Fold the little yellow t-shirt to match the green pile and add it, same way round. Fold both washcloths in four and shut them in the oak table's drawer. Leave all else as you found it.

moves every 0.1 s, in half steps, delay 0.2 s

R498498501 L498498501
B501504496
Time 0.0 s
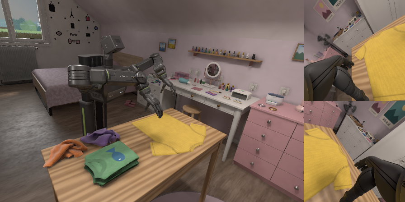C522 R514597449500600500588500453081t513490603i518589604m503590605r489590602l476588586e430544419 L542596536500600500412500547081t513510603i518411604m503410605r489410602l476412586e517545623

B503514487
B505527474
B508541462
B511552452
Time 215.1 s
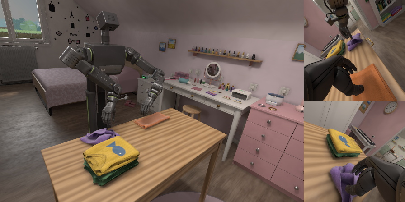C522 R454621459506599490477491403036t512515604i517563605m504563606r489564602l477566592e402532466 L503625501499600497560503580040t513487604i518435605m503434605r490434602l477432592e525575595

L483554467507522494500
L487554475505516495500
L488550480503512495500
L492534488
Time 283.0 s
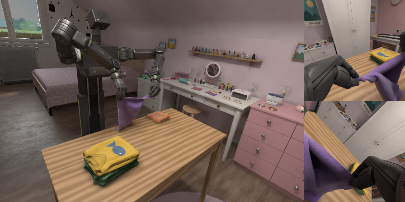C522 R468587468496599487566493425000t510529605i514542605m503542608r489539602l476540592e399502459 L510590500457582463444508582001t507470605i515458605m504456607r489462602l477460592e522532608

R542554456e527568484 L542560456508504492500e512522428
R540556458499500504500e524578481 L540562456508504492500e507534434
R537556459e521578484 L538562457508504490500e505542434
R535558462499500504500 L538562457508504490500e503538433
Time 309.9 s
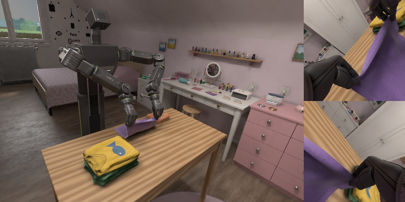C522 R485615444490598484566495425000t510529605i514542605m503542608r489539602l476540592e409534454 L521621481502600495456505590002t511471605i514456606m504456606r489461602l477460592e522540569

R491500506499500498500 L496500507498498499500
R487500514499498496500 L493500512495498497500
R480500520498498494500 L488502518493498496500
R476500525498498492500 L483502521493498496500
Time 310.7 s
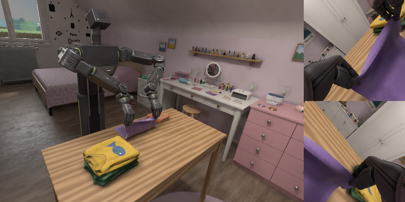C522 R481616448495598483567491426000t510529605i514542605m503542608r489539602l476540592e407534453 L519621484505599491454511588002t511471605i514456606m504456606r489461602l477460592e523543573

R463508539497498488500 L475508532488496493500e502524531
R461512541499496488500 L473510532488496493500e501522527
R461518541499496490500 L474512534488496495500
R461524541499496490500 L474518534488496495500
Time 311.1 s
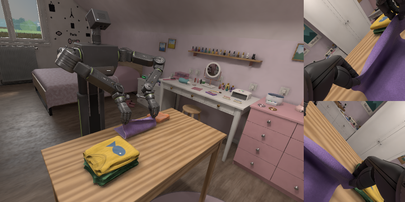C522 R476617454501598482567486427000t510529605i514542605m503542608r489539602l476540592e404534451 L516622489509598484453518586002t511471605i514456606m504456606r489461602l477460592e523547578

R461530541499496490500e492526494 L474520536488496495500
R461534540497498490500 L472522534488498493500
R463536539497498490500 L474524534490498492500
R464536537497498490500 L475524532490496492500
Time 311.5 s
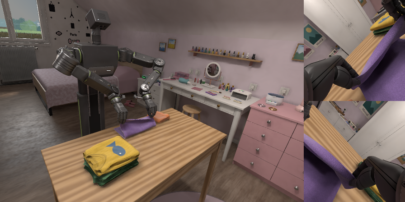C522 R471621461507598482568482429000t510530605i514542605m503542608r489539602l476540592e401537450 L512625494512597478452525584002t511471605i514456606m504456606r489461602l477460592e523552583

R468536534499496490500 L475526530492496494500
R469538531500496492500 L476528527493498496500
R470538529500498492500 L478530525493498496500
R472538528498498492500e502538506 L480530524493498496500
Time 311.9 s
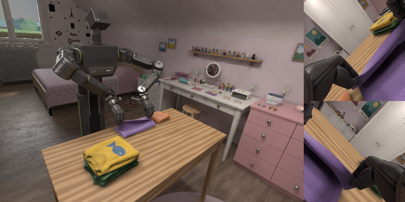C522 R466626466513597481567477430000t510530605i514542605m503542608r489539602l476540592e400543450 L508629498516595473451531582002t511471605i514456606m504456606r489461602l477460592e522557587

R476538525498498492500e502536506 L483530521
R477536523e502532506 L484528519495498495500
R482532517498498494500e495534503 L486526516495500497500
R483528515e490536503 L488522516495500497500
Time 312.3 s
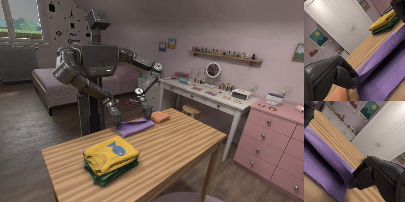C522 R463632470517597480567474431000t510530605i514542605m503542608r489539602l476540592e400549450 L505634501518594470451535580002t511471605i514456606m504456606r489461602l477460592e521562589

R488520509
hold
hold
hold
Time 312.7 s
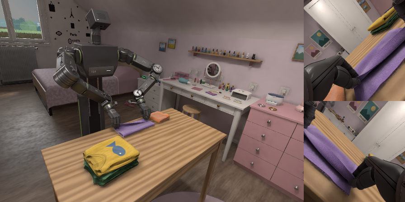C522 R461636473519596480567472431000t510530605i514542605m503542608r489539602l476540592e399554451 L504637503519593468452537579002t511470605i514456606m504456606r489461602l477460592e520565590

hold
Rm501491495 L498500501502500501500t503480493
R496498501502500499500t504513495i503495498m500498496r500506501l499504500e487508497 L499500502507500502500t502488496i503507498m500501498r500495501l499496501
R496498501502500501500t503498499i503508501m500510499r499514501l498515501e480512495 L499500502509500504500t502502499i503494500m500490500r499486501l497483502
Rt503487499i502520501m500519498r499523501l500520501e478516496 L497500503510500506500t501512499i502484500m500483499r500477500l499479500
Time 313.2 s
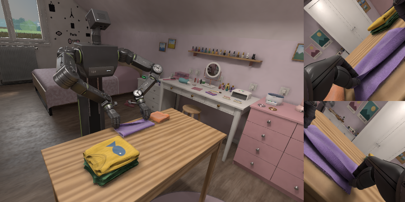C522 R461637473519596480567472431000t510530605i514542605m503542608r489539602l476540592e399555451 L504637504519593468452537579002t511470605i514456606m504456606r489461602l477460592e520565590

R496498501503500503500t502485500i501520500m501518499r500517500l501517500 L495498503512500507500t500514499i501482499r500484499
R497498503505500505500i500515499m501513499r501508499l501510499 L493498504515500508500t500513500i501484499m500489499r501492499l502491499
R495498503506500507500t500494500i500506499r501505499l502506499 L491498506517500510500t500506500i501493499r501495499l501493499
R493498504508500506500i500501500m500501500l501505499 L492500508517500510500i500498500m500498500l501496499
